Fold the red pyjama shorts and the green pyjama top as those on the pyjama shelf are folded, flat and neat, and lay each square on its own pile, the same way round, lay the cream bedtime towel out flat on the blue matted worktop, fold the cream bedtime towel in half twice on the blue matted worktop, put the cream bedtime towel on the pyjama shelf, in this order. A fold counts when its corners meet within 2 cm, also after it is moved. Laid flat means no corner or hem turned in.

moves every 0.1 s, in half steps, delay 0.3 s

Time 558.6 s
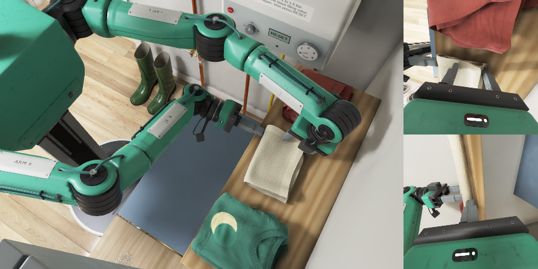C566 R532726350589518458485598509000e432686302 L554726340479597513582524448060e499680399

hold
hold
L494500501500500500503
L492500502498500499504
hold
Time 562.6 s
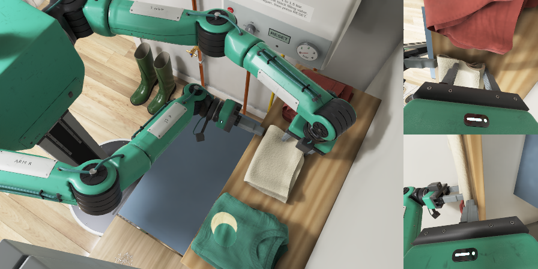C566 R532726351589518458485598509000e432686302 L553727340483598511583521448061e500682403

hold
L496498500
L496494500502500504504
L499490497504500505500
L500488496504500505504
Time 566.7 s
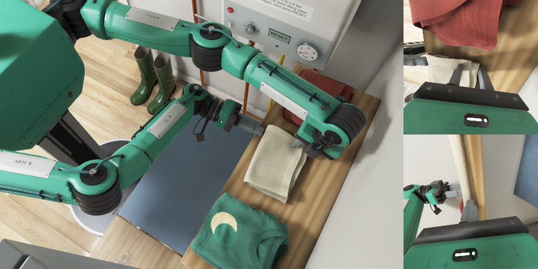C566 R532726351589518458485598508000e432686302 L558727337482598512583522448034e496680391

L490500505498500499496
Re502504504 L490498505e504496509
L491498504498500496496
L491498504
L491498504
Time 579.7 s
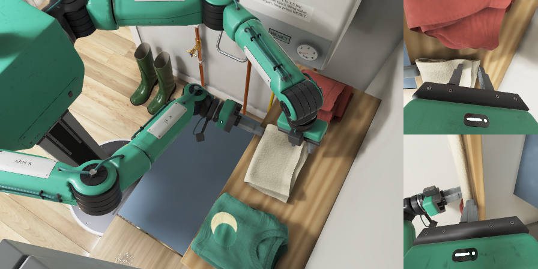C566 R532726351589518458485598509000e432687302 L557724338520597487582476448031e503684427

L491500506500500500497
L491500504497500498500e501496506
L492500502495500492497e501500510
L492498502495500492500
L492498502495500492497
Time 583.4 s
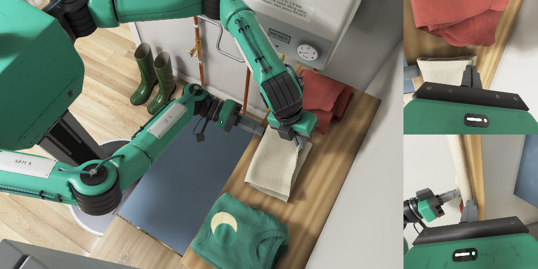C566 R532726351589518458485598509000e432686302 L557720338537590477577457452002e502684436

L497506501504500505500
L496512502507500512500
L496514502509500515500
L497512501511500516500
L496510500511500516500
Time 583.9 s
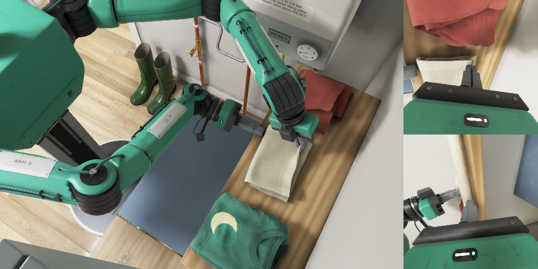C566 R532726351589518458485598508000e432686302 L557721337534592479578460452002e502684435

L493508500510500514500e502492463
L493506500510500514500
L494502501509500515500
L494502501
L494500501502500504500
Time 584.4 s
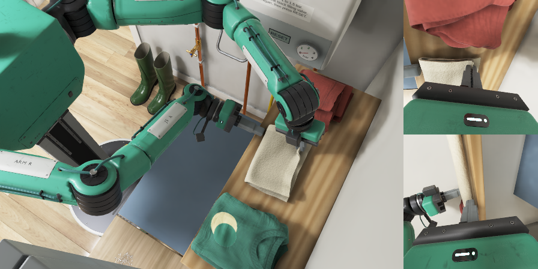C566 R532726351589518458485598509000e432686302 L557725337519597488583477448002e503683426

hold
hold
L502498497500500500510
L507498493500500500518
L508498491
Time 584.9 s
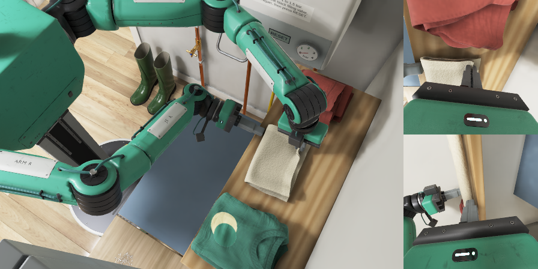C566 R532726351589518458485598509000e432686302 L557725338515598491583483448002e503683424

L507498493501500498509
L504496493
L502496497500500500500
L499492497498500499500
L498490499499500497503
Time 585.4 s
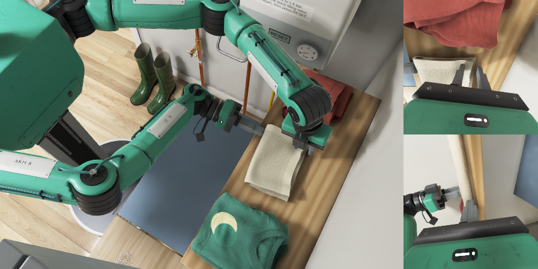C566 R532726350589518458485598509000e432686302 L559725336515598491583483448029e503682421

L497486501498500496500
L496480500
L496476500498500496500
L496476500
L497482501
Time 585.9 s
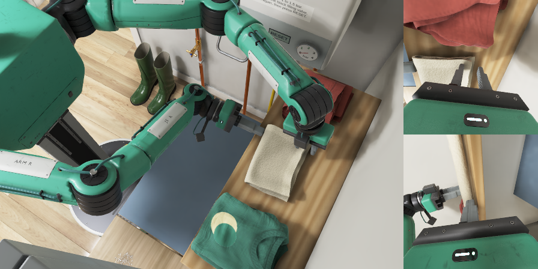C566 R532726351589518458485598509000e432686302 L560723336516598490583481448032e503682420

hold
L497498498
hold
hold
hold
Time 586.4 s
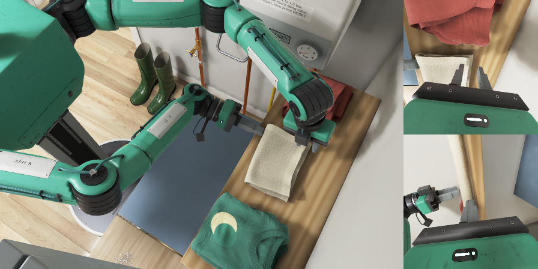C566 R532726351589518458485598509000e432686302 L560719336517598489583480448032e503680421

L492494505502514501503
L490490508505526503500
L490488508507530504500
L488488507508532505500
L488490507507532504500
L487492509506532506500e500490488
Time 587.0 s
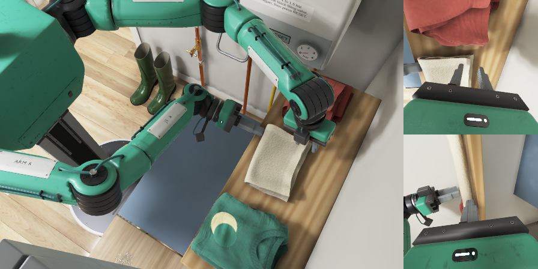C566 R532726351589518458485598509000e432686302 L559718337515598489578481440035e503680421

L487494509506530506500
L489492510507530504503
L487494509507532504500
L487496506507532504500
L487496506507530504500
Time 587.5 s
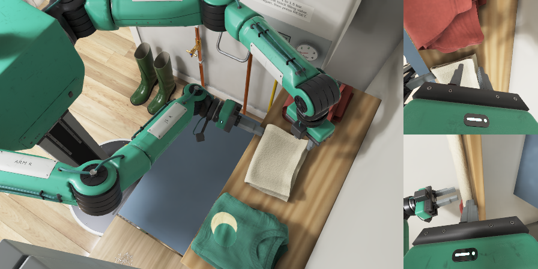C566 R532726351589518458485598509000e432687302 L557717339508599492558489419035e502678421

L488496507507530504500
L487496509508532505500
L486498508507530504500
L486498508500530504500
L486500508493532503503
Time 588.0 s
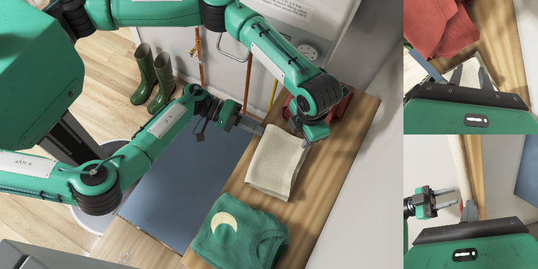C566 R532726351589518458485598509000e432687302 L555716341502600498530497404038e502677419

L487500509490532501500
L486502508489530502500e500506522
L486504508489530502500
L486506508489530502500
L484508506489530502500
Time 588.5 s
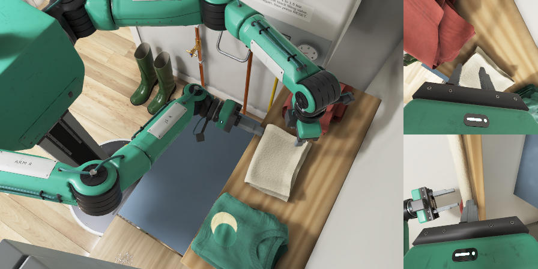C566 R532726351589518458485598509000e432687302 L552717343499600494501494400041e503679424

L486508508490530501500
L486508508490532501500
L486510508489532502500
L484512506491530504500
L484510506491528504500
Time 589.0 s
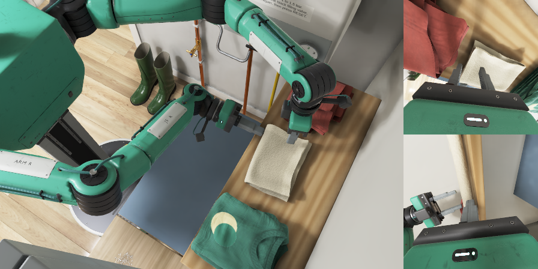C566 R532726350589518458485598509000e432687302 L550719345495599486476486404041e503681430

L489504502494518501500
L494500501
hold
hold
L496508502
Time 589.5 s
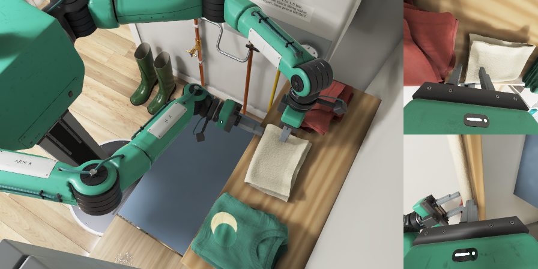C566 R532726351589518458485598509000e432687302 L547722347489597481453478415041e502685434

L496518502
R497498501 L498522503
L497518501
L497512501
hold
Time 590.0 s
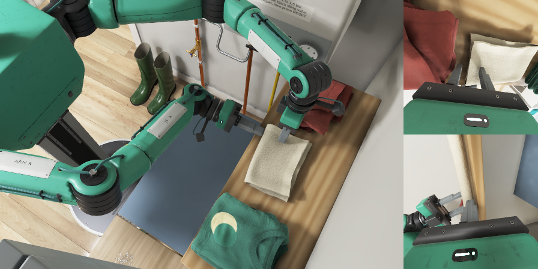C566 R532726351589518458485598509000e432687302 L547724347489597481453478415041e502686435

hold
L497496498505500496497e502490485
L497494498512500493494e502480482
L495494497515500491500
L495496497515500491496
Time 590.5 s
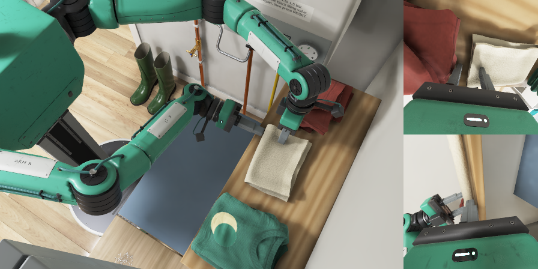C566 R532726351589518458485598509000e432687302 L547727348489598481453478415041e502688435

L493494496515500491500
L493496496515500491492
L493496493514500492500
L493498493510500495492
L492498490
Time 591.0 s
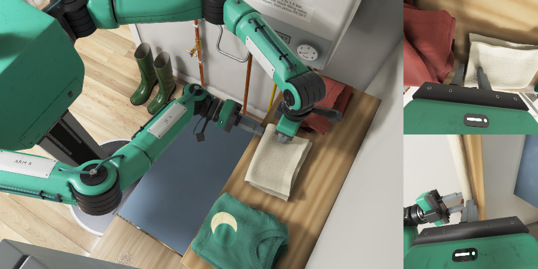C566 R532726351589518458485598509000e432687302 L547726347497600494452493413024e503683431

L493498493
hold
hold
hold
hold
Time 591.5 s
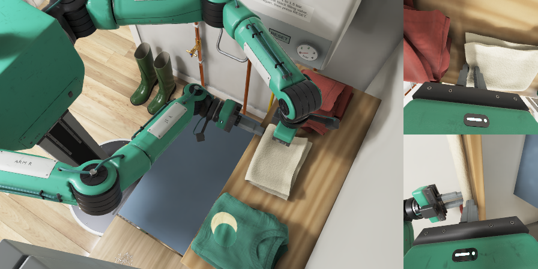C566 R532726351589518458485598509000e432687302 L546725345500600500451500413015e503682427

L496498500492500505503
L496498500486500508504
L497498501482500510500
L497496501482500510500
L497496501482500510500
L496496500483500508511
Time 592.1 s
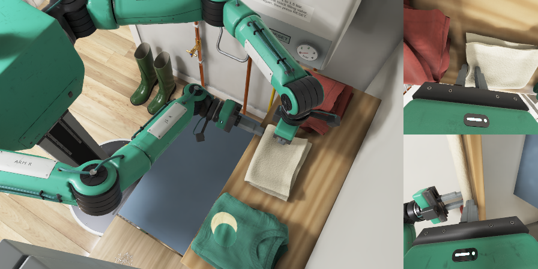C566 R532726351589518458485598509000e432687302 L546725345496600493452492413019e503683429

L493498496492500505500
L493496493501500498500
L492502495
L494508498500500500500
hold
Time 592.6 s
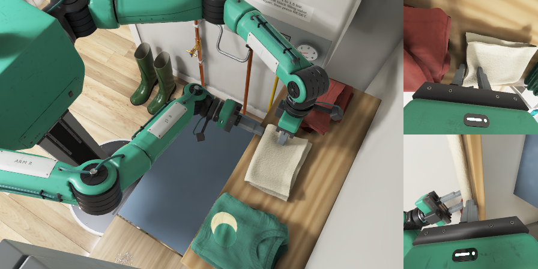C566 R532726351589518458485598508000e432687302 L546725345490598482452479415030e502686433

L497500501
hold
hold
L495500497496500502491
L493500493492500505490
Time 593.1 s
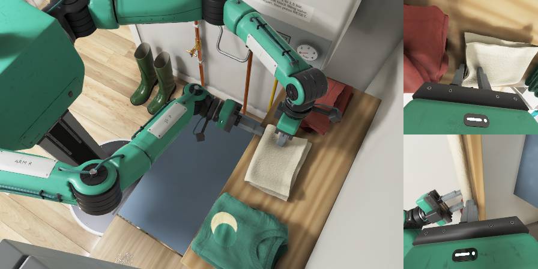C566 R532726351589518458485598508000e432687302 L545726344490598481452479415030e502686433

L493500496493500503497
L493500496496500502495
L494500494496500502500
L494500494
hold
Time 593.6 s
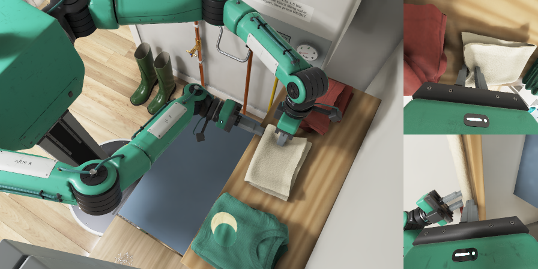C566 R532726351589518458485598509000e432687302 L545726344488597477453474416016e502688434

hold
L495498497500500500497
L493498496500500500493
L493498496
L495498497501500498497
hold
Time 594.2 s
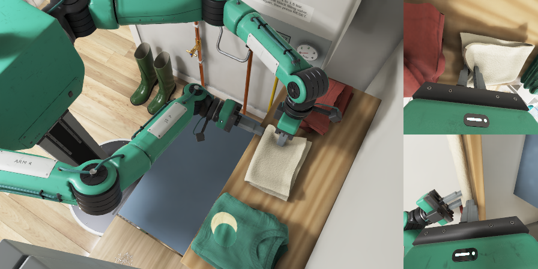C566 R532726351589518458485598509000e432687302 L545726343486596476453472416013e502688434

hold
L497498498503500499500
hold
L497496501501500498500
L497496501
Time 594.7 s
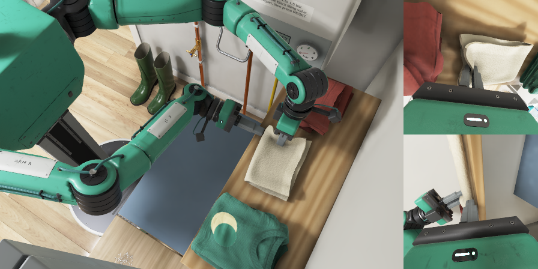C566 R532726351589518458485598509000e432687302 L544726342487596476453473416006e502688433

L497496501
L496496500
L496494500
L497492501
L496488502
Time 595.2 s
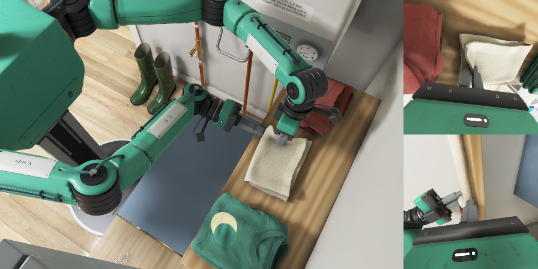C566 R532726351589518458485598509000e432687302 L544725342487597477453474416006e502687433

L495484504
hold
L497494501500500500490
hold
hold
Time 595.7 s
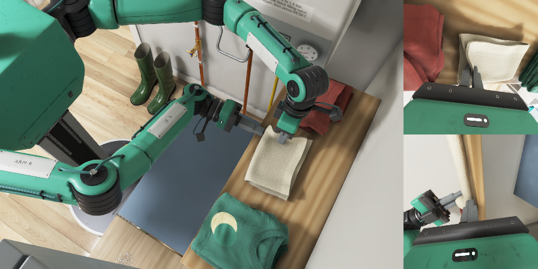C566 R532726351589518458485598509000e432687302 L544723343487597477453474416006e502686433

hold
hold
hold
hold
hold
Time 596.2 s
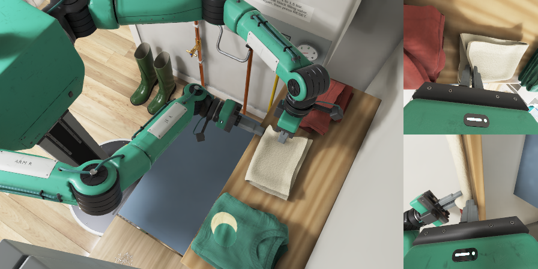C566 R532726351589518458485598509000e432687302 L544723343487597477453474416006e502686433

hold
L494492501
L493486500
L490486501
L490490501
L489494502
L487496501
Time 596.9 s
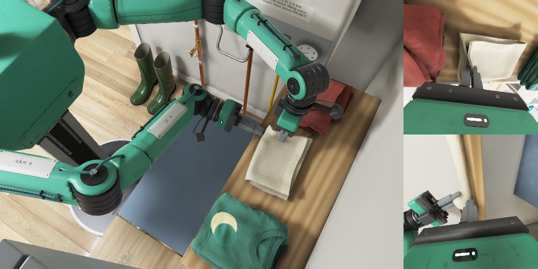C566 R532726351589518458485598509000e432687302 L544721343487597477453474416004e502686433

L485498502
L485498502
hold
hold
hold
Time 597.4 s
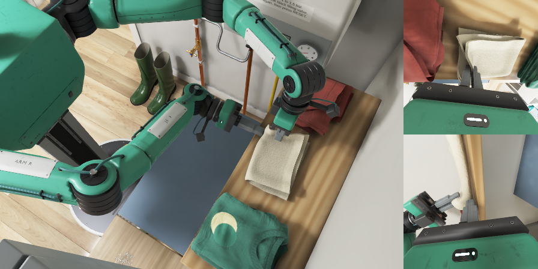C566 R532726351589518458485598509000e432687302 L542721344487597477453474416004e502686435

hold
hold
hold
L495498497
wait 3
R480494490
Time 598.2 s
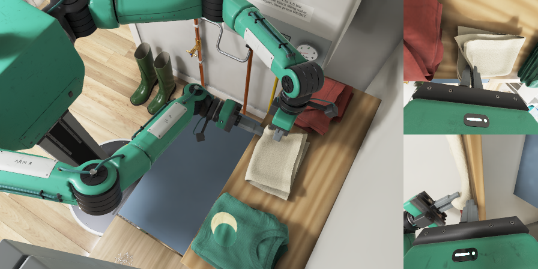C566 R532726351589518458485598509000e432687302 L541721344487597477453474416004e502686435

R464490482
R461486473e492484464 L496496500
R464484467502498501510e489480458
R468480461508496510508e483476444 Le500496496
R471476453513494520512e475472427 Le500496496
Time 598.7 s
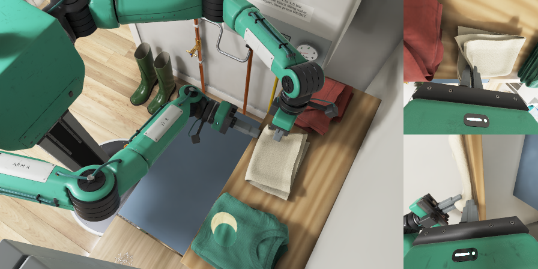C566 R528725348589518458485598508000e431686298 L541721344487597477453474416004e502686435

R475470446517492525500e468470420
R475468442519492526513e462466419
R481470448519492526500
R492476457517492525504
R504482464518494523500
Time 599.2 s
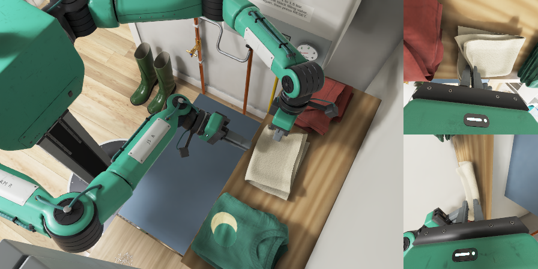C566 R521720336587535466470594517020e425678281 L541721344487597477453474416004e502685436

R513488468518494523504
R523490467518496523500
R530492464518496523504
R534494462518496523500
R536494462518496521504
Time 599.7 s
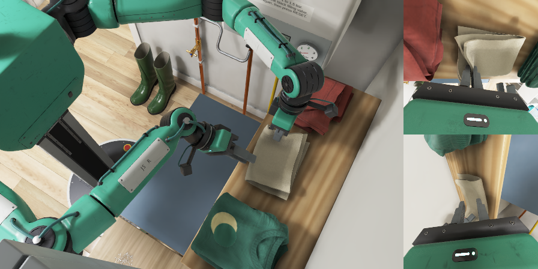C566 R522715326578559479448580529028e418672268 L541721344487597477453474416004e502685436

R536496466517496522500
R534498469517496522500
R533498474517498522500
R529500476515498521504
R529504481515498521500
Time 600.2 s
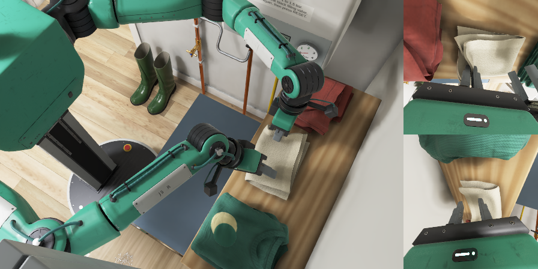C566 R532714316564577493431561538036e418673269 L541721343487597477453474416004e502685436

R528508482516500520500
R527508484516500520500
R523508486514500519500
R512506493509500513500
R499502497
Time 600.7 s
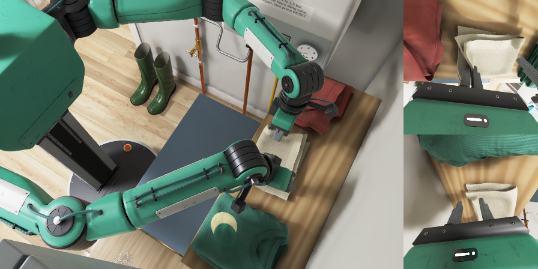C566 R543715311545589508419537545040e426676285 L541721344487597477453474416004e502685436

hold
hold
hold
hold
R493498503
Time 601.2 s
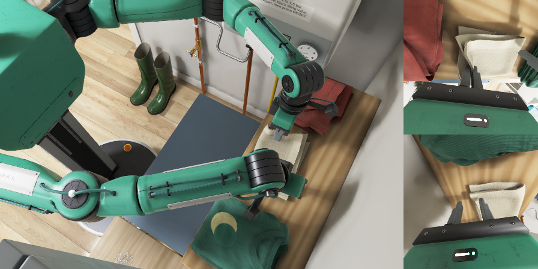C566 R545716310540591511417531546040e430676294 L541721344487597477453474416004e502685436

R491498504
hold
hold
hold
hold
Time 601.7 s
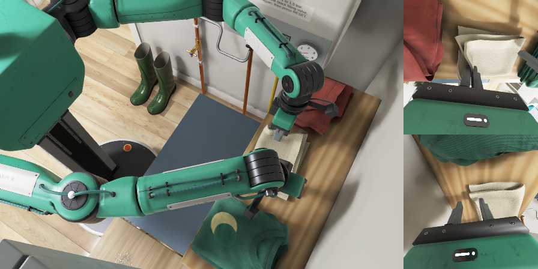C566 R545716310540591511417531547040e429676294 L541721344487597477453474416004e502685436

R493508500502500501500
R493516500501500503500
R491522499502500504500
R491522499502500504500
R490520496502500504500
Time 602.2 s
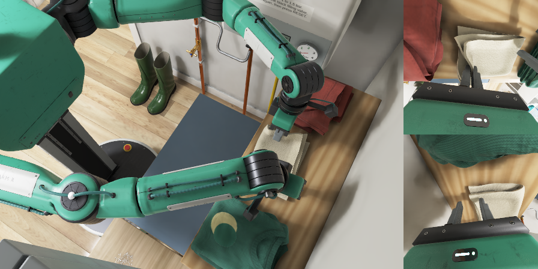C566 R545718310539591512417530547040e430677294 L541721344487597477453474416004e502685436

R489516498502500504500
R491510499
hold
hold
R489502498502506501497
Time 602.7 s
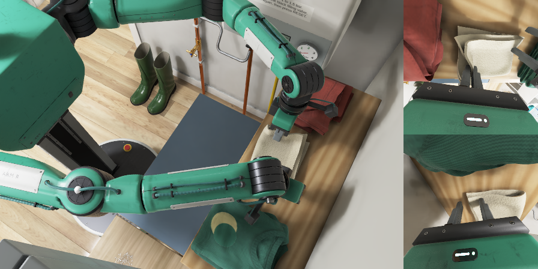C566 R545723309536592514416526547040e431679298 L541721344487597477453474416004e502685436

R489504498505514503496
R488504497507518504500
R487504499507518504500
R487504501507516504500
R487504501507516504493
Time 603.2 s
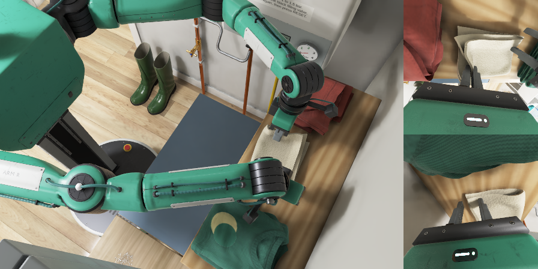C566 R544724309535593514418523553036e431679299 L541721344487597477453474416004e502685436

R486504503
R487504506
hold
R490502501
hold
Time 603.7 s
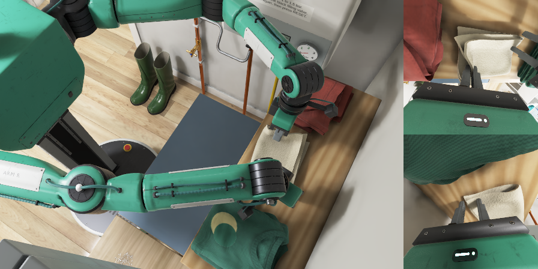C566 R543725309533593514424518563029e431680299 L541721344487597477453474416004e502685436

hold
R487502494501502498500 L494498494 B500500501
R481502485 L489498484500502500500 B502501505
R472502473500504500500 L481498471500506500500 B504501511
R467504462499506502500e481500445 L478498464500506500500 B505501515
R465504459500506500500e479500439 L477498462500506500500 B506502517
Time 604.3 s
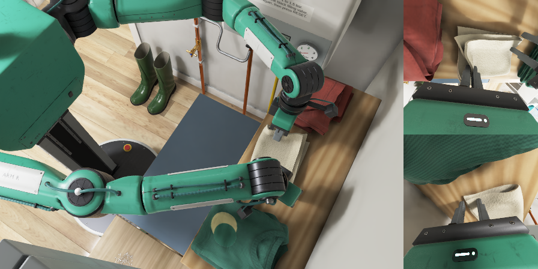C566 R543725310534593514425518564029e430680296 L541721344487597477453474416004e502685435

R464502460500506500500e479502444 L475496461500506500500 B506502516
R471502467500506500500 L480498468498506499500 B505502514
R481502478 L485500479 B503501509
R488502490500502500500 L491494492500502500500
hold
